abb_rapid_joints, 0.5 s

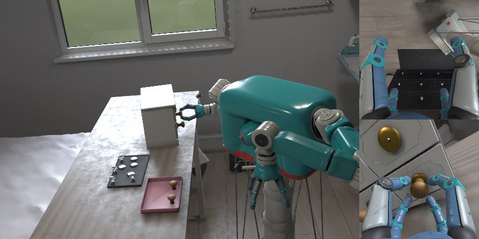R joints -35 20 98 52 123 -80 69, -123 -771 83, 82 -58 0, -14 -19 -97, 43, tips 0 -28 123, 28 0 123, 0 28 123, -28 0 123. L joints 71 68 -46 124 -79 105 -17, 378 254 252, 0 1 -100, 0 -100 -1, 126, tips 0 73 123, 73 0 123, 0 -73 123, -73 0 123. Torso joints 495. Base. Camera 1277 1009 1065, -56 -72 -41, -76 65 -11
T_ROB_R: MoveAbsJ [-35.5,20.2,98.1,52.3,122.9,-80.0,68.6], vmax, fine, tool0;
T_ROB_R: g_MoveTo 42.8;
T_ROB_R: Set_thumb [0.0,-28.1,123.2];
T_ROB_R: Set_index [27.8,0.0,123.1];
T_ROB_R: Set_middle [0.0,28.0,123.1];
T_ROB_R: Set_ring [-28.3,0.0,123.4];
T_ROB_L: MoveAbsJ [71.4,67.6,-45.9,124.0,-79.0,104.5,-17.2], vmax, fine, tool0;
T_ROB_L: g_MoveTo 126.1;
T_ROB_L: Set_thumb [0.0,72.7,123.1];
T_ROB_L: Set_index [72.8,0.0,123.1];
T_ROB_L: Set_middle [0.0,-72.8,123.1];
T_ROB_L: Set_ring [-72.8,0.0,123.1];
Set_torso [494.6];
Set_base [0.0,0.0,0.0];

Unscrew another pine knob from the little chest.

T_ROB_R: MoveAbsJ [-37.3,20.2,94.1,52.1,127.1,-78.3,114.1], vmax, fine, tool0;
T_ROB_R: g_MoveTo 29.8;
T_ROB_R: Set_thumb [0.0,-21.1,123.1];
T_ROB_R: Set_index [21.0,0.0,123.0];
T_ROB_R: Set_middle [0.0,21.3,123.0];
T_ROB_R: Set_ring [-21.3,0.0,123.2];
T_ROB_L: MoveAbsJ [71.4,67.5,-45.8,123.9,-78.9,104.6,-17.2], vmax, fine, tool0;
Set_base [0.2,-0.1,0.0];
